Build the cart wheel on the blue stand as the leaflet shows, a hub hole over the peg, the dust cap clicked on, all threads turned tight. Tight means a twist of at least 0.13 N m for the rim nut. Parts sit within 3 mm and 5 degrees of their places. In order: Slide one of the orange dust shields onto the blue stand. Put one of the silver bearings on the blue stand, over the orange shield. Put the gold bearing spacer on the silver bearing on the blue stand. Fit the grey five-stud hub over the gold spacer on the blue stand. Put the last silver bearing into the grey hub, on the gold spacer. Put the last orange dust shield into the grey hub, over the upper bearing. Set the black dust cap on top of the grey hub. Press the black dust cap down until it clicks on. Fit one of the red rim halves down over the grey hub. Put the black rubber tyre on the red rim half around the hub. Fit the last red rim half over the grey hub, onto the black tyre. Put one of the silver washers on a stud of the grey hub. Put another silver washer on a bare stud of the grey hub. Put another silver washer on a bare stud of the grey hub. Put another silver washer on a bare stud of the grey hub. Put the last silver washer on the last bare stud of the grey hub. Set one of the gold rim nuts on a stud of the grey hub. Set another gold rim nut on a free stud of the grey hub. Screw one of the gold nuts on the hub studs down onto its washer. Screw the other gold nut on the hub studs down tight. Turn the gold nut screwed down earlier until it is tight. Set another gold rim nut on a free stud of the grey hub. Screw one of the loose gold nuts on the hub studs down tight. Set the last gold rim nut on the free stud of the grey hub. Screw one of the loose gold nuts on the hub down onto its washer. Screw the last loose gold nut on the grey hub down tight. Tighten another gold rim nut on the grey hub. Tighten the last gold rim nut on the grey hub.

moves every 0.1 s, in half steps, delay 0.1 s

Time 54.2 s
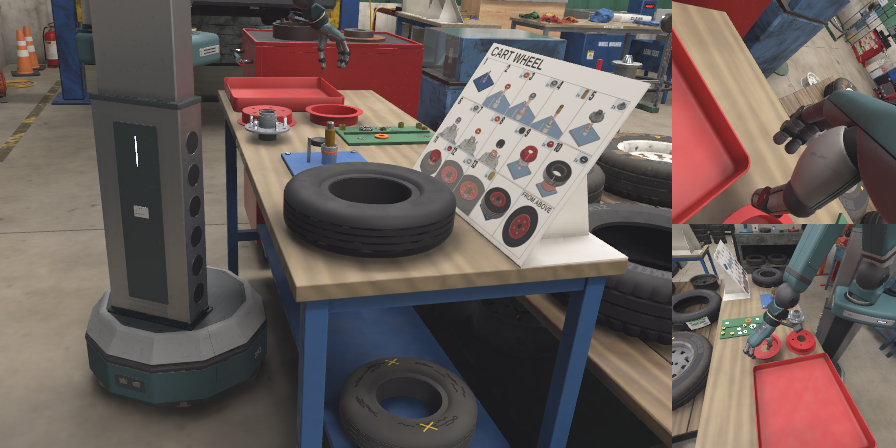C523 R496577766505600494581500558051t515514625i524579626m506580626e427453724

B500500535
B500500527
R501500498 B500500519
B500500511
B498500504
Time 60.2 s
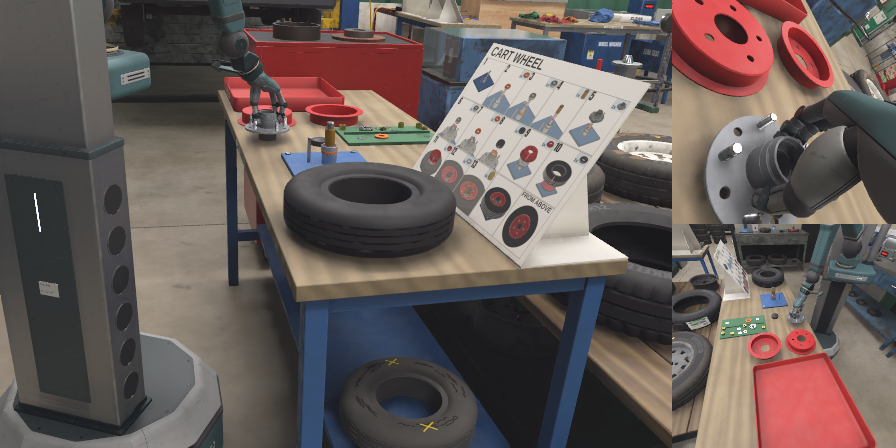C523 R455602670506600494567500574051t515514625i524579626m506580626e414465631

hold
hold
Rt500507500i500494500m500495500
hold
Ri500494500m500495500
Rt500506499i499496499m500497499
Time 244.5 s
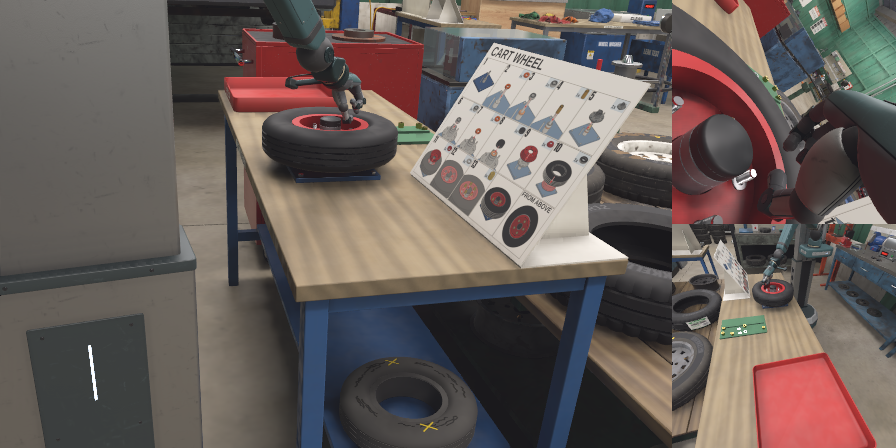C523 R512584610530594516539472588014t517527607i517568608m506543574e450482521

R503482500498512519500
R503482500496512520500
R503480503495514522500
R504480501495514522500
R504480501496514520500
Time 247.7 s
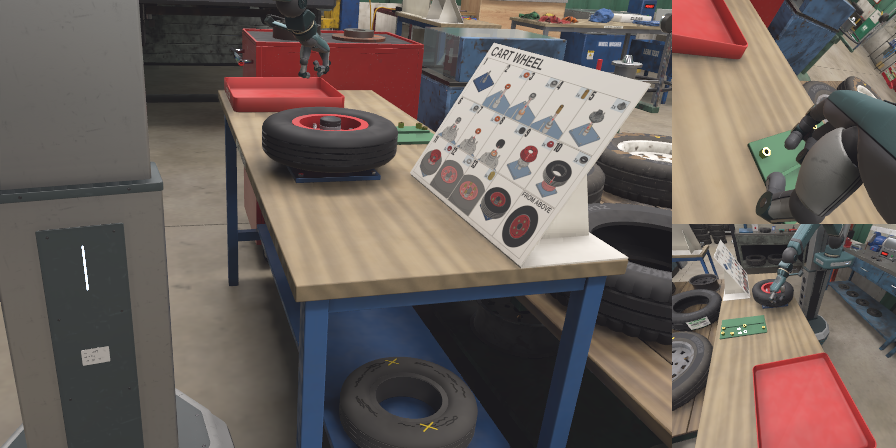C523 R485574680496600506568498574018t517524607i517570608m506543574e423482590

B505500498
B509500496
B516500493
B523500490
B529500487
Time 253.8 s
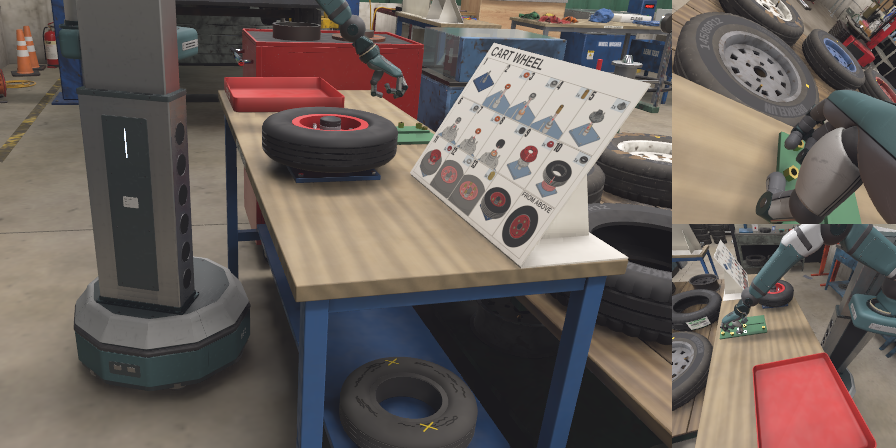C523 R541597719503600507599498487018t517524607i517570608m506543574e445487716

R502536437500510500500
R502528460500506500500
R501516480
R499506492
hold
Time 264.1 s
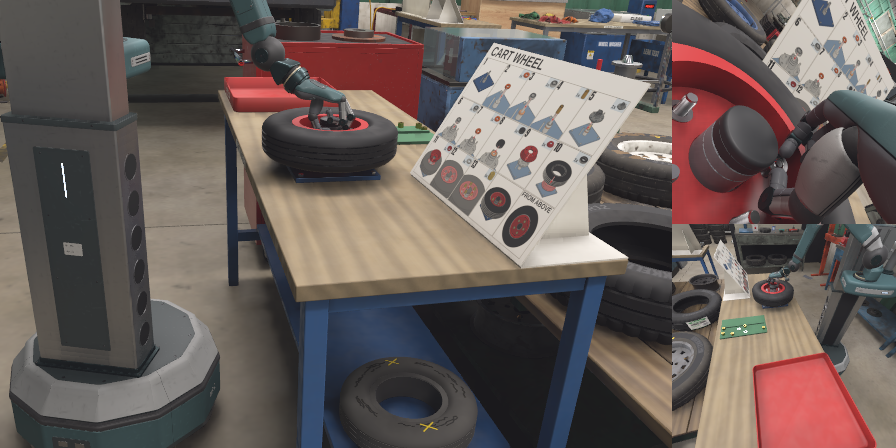C523 R501591597524596486594473479008t517528606i519558609m507544564e419472620

Rt499496500i499503500
Rt499494501i499505500
Rt500498500
Rt500502500i499507499m500499503
Ri499507499
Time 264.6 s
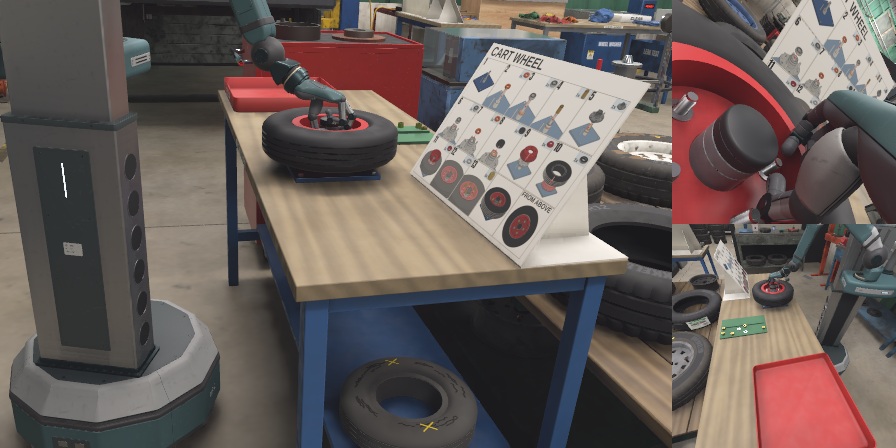C523 R501592597524596486594473479014t517525606i518563608m507544565e419472620

R500500500i499507499
hold
R500498500i500500501m500500503
R500484500i500498500m500500505
R500468500
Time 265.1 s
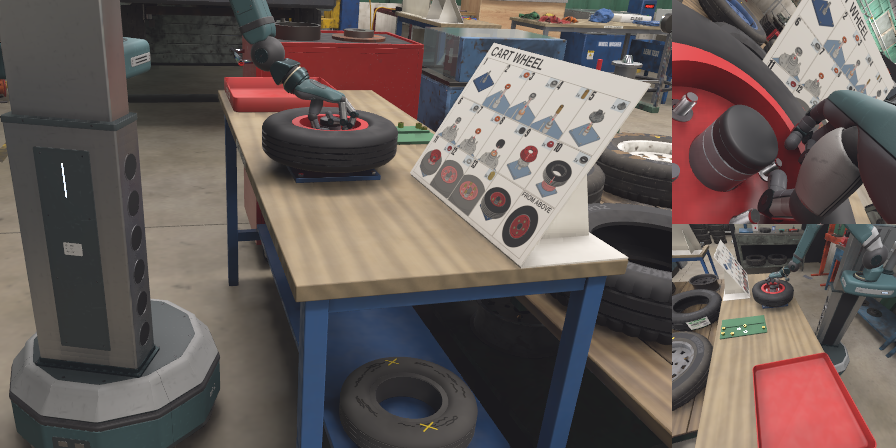C523 R501591597524596486594473479015t517527606i517569608m506543570e418471620

R500462500m500500504
R500466500t501500500i500499500
R500482500m500500502
R500494500
hold
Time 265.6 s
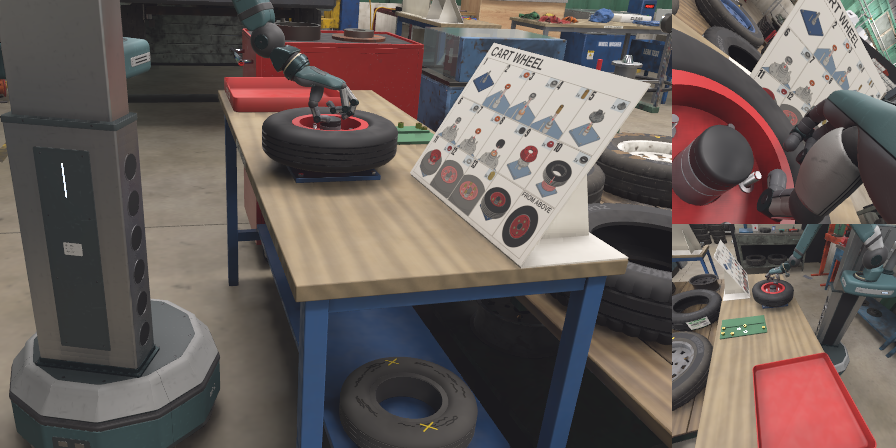C523 R501584597524596486594473479014t517527606i517567608m506543574e415467621

hold
R500476500t500497500i500503500
R501452506
R507442529502496501500
R517450558502490504500
R529466585503484505500
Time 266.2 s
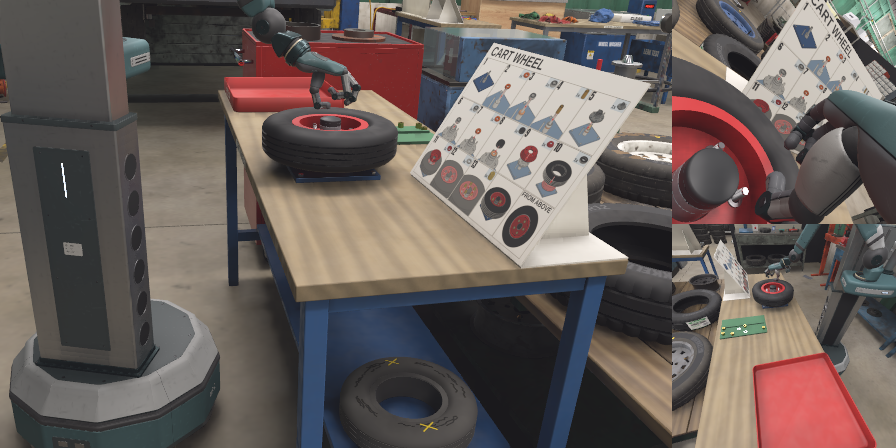C523 R503574603524596487595474482018t517524606i517570608m506543574e410461625

R533482605505482507500
R534494613505480507500
R535500616504480508500
R536506617504480508500
R536512617504480508500
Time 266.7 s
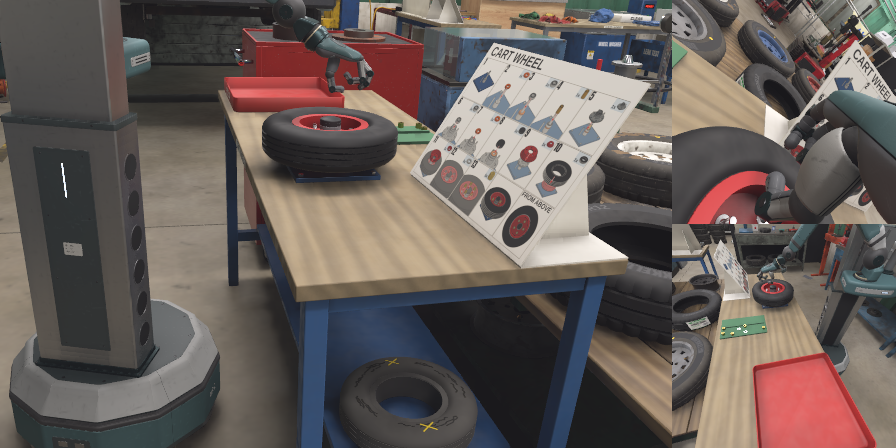C523 R512573630519598494598481498018t517524606i517570608m506543574e413462635

R535518616502482507500
R535518616502482507500
R535522616502484507500
R535526616502484507500
R533530615502484507500
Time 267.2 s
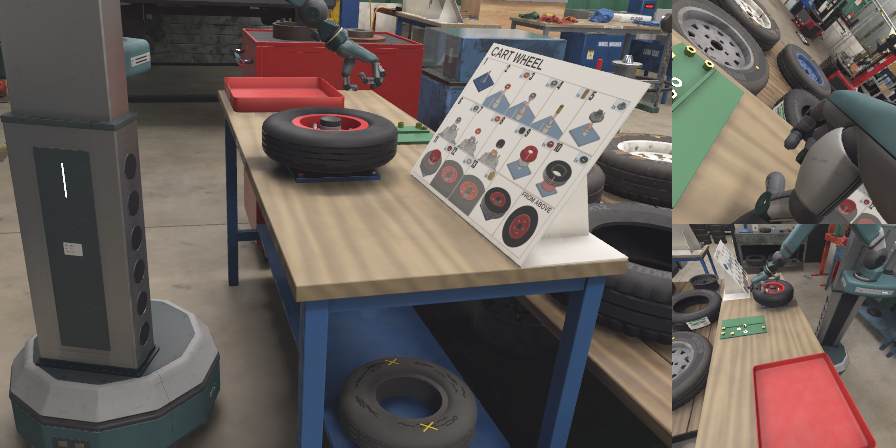C523 R520577656513599498599487512018t517524606i517570608m506543574e419468644

R531532613502486507500
R533536612502486507500
R532540609502486507500
R532548606501486506500
R530554602501488506500
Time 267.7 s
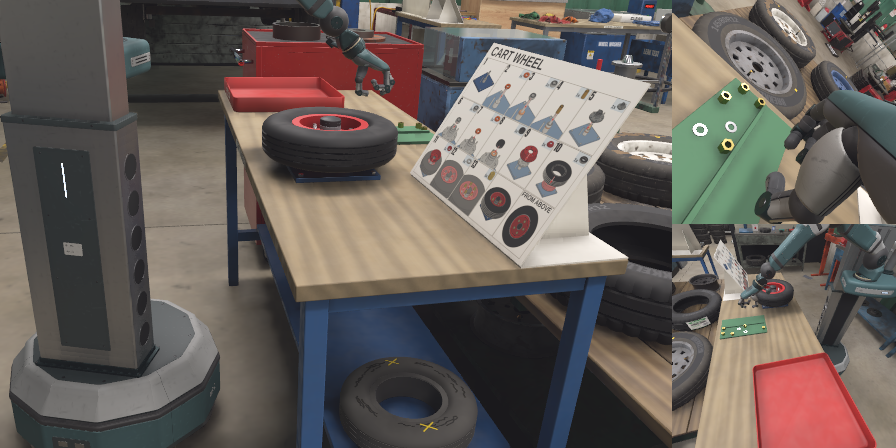C523 R529588687506600500597494525018t517524606i517570608m506543574e429486658

R527562594501490506500
R522566580501492506500
R514560555500494503500
R509546530
R504524514
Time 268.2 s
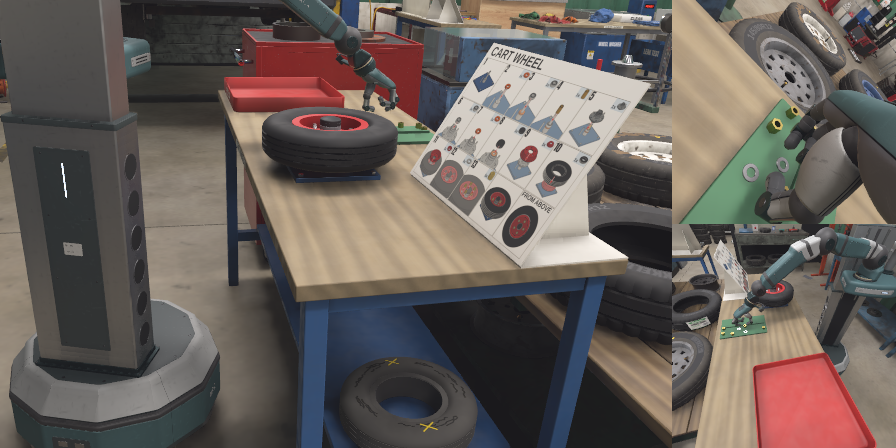C523 R534603704501600500595499532018t517524606i517570608m506543574e434507667

hold
hold
R500498500500500500500
hold
hold
R500526497
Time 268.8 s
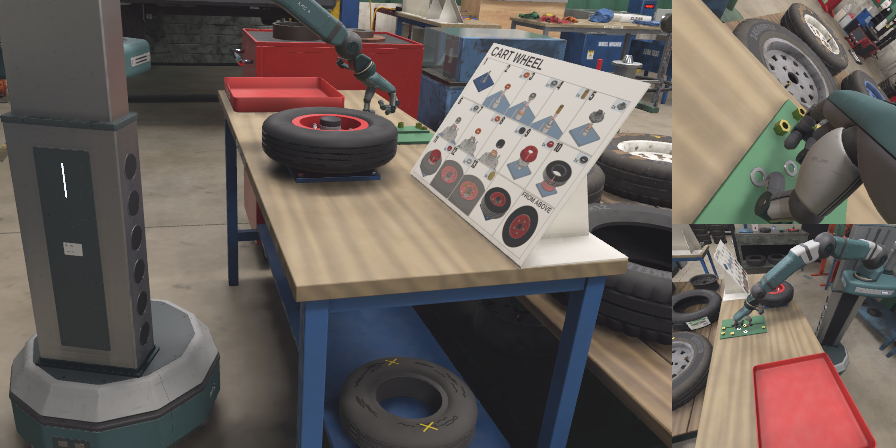C523 R534604704501600500595499532018t517524606i517570608m506543574e434509667

R498550496
R498556496
R500542497
R498524499
hold
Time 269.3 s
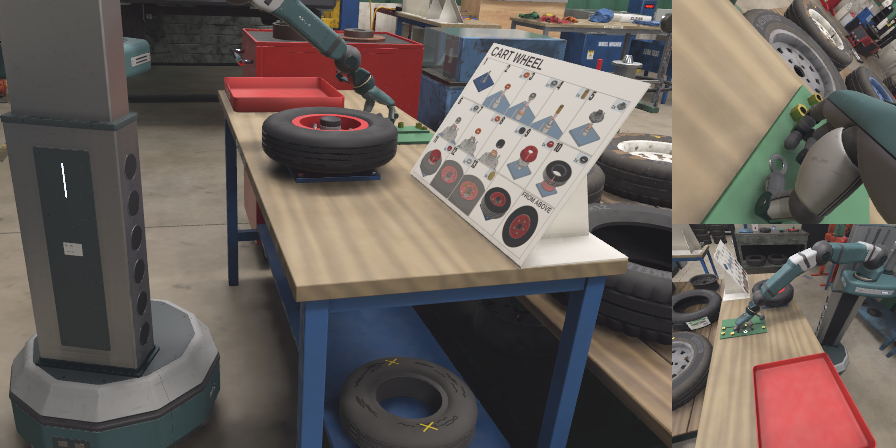C523 R534614704502600500595498532018t517524606i517570607m506543574e435517667

Rt499500500
hold
Rt500505500i500495500
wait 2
Ri500496500
Ri500496501
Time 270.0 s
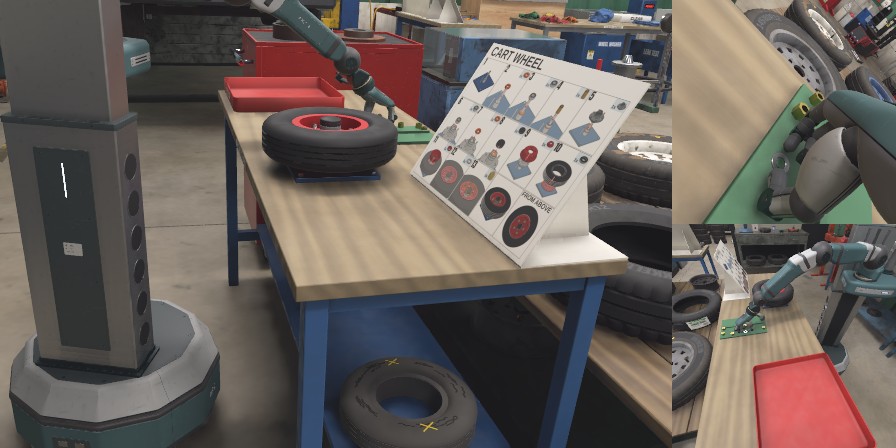C523 R534614704502600500595498532011t517528606i517565607m506543574e435517667

Rt500502501i500496501
Rt500503501i500496501
Rt500504500i500495500
Rt500502500i500497500
Rt501501499i501498499
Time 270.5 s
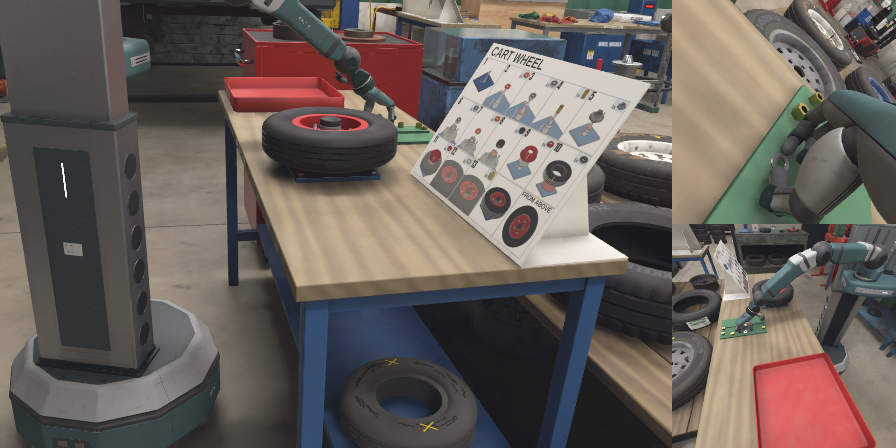C523 R534614704502600501595498532007t517530607i518561608m507543574e435517667

Rt501503498i501496498m500500497
hold
Rt500504498i500495498m500500497
Rm500500497
hold
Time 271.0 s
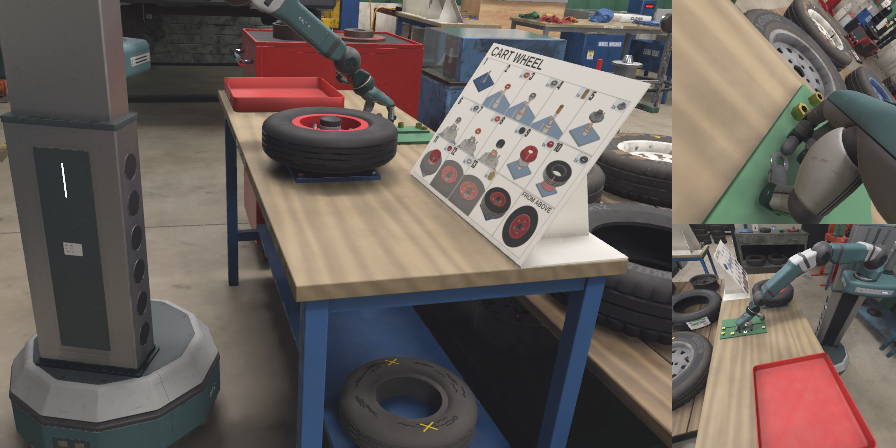C523 R534614704502600501595498532007t518531607i518561608m507543571e435517667

R500500500i501495498m500500497
R500482500
R500460497m500500497
R496438492t499503498m500500497
R493428484499500502500t499501499i501496499m500501498
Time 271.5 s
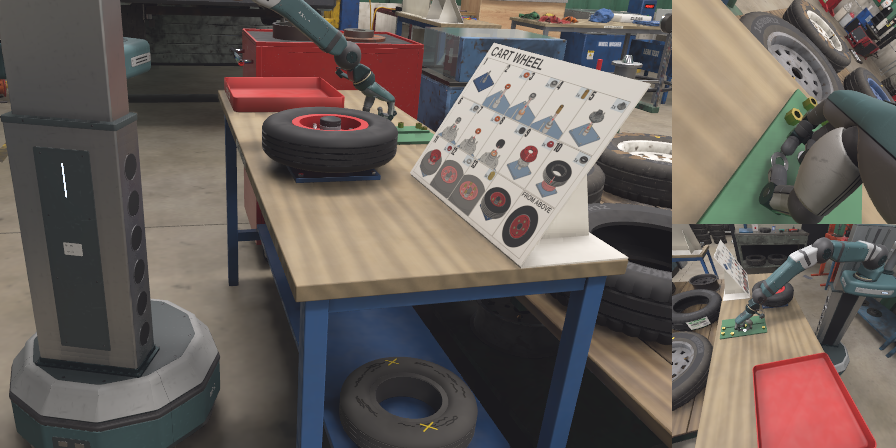C523 R534607703502600500595498532007t518531607i518561608m507543566e435510666

R479426460495498503500m500501500
R463430434491498505500m500500502
R454436414488496508500i500496498
R452444407487496510500
R450450403487496510500t499502499
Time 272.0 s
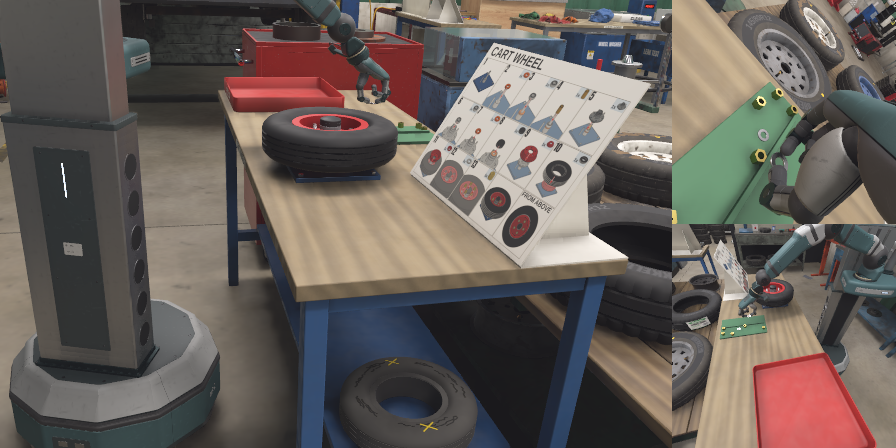C523 R525590687498600492594505533007t518531607i518561609m507544567e429487659

R450454400487498510500i501495497
R450458397487498510500t499503498m500500499
R448462396488498511500t500503498
R448466396488498511500m500501498
R447470395488498511500
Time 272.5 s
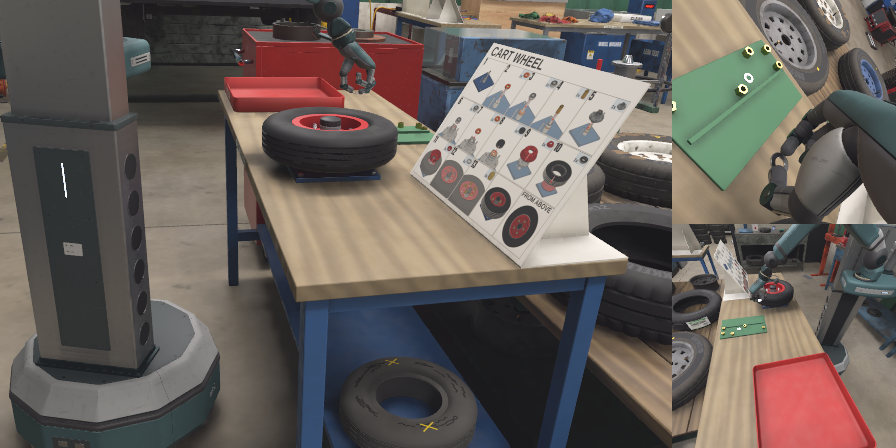C523 R513580664491598483593514534007t518531607i518561608m507544567e422473651

R448474393490498512500
R448476390490500512500
R448480390491500514500
R446486389491502514500
R446498392491502514500
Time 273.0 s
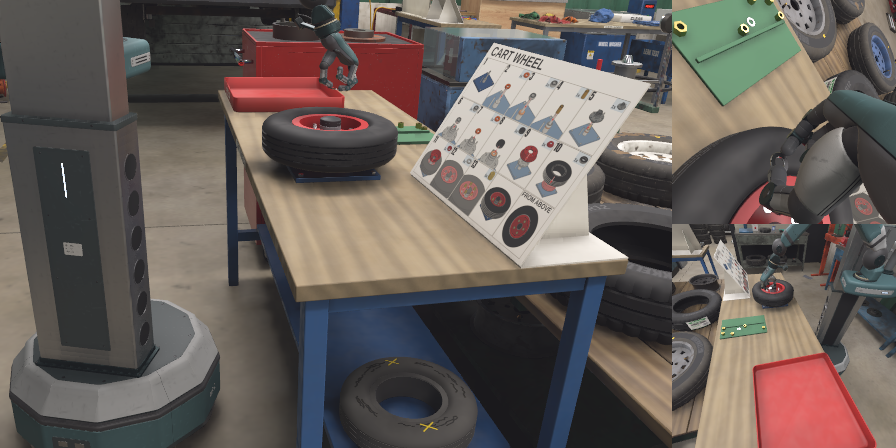C523 R499574637482595475591526533007t518531607i518561608m507545565e414463640

R451510398493502512500
R465526423495502509500
R476542450498502506500t499503498m500500499
R489548476499500504500t499502498i501496498m500499500
R496546489m500499501
